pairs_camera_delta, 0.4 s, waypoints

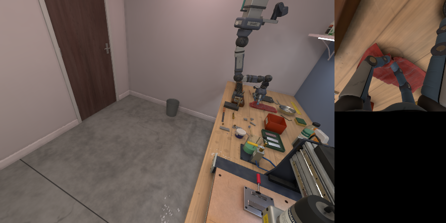R 977 -120 1524, -10 83 55, 90 31 -31, 5, tips 0 -11 147, 115 0 129, 0 11 147, -111 0 132. Base. Camera 1503, 10 -83 -56

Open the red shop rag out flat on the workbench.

position x=+3 y=-6 z=-4 grip=-1 thumb thumb_x=+0 thumb_y=+1 thumb_z=+0 index index_x=+0 index_y=+0 index_z=+0 middle middle_x=+1 middle_y=+0 middle_z=+0 ring ring_x=-3 ring_y=+0 ring_z=-3 | base forward=+0 left=+1 turn_left=+0.0
